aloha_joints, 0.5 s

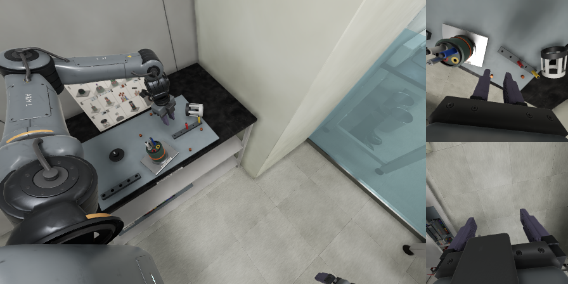R joints 4 1 7 96 1 -100 -8, 455 -300 837, 0 0 -100, 0 -100 0, 94. L joints 61 94 -79 99 -72 0 28, 323 586 977, 0 -1 -100, 93 38 0, 30. Torso joints 508. Base. Head 55 59. Camera 199 55 1625, 29 42 -86, 82 -58 0
[1.066, 1.632, -1.376, 1.728, -1.260, -0.006, 0.484, 0.31, 0.075, 0.012, 0.125, 1.667, 0.013, -1.743, -0.138, 1.00, 0.508, 0.000, 0.000, 0.000, 0.954, 1.037]

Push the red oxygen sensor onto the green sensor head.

[1.047, 1.412, -1.373, 1.426, -1.238, -0.029, 0.027, 0.31, 0.075, 0.011, 0.126, 1.667, 0.012, -1.743, -0.139, 1.00, 0.508, 0.000, 0.000, 0.000, 0.954, 1.037]
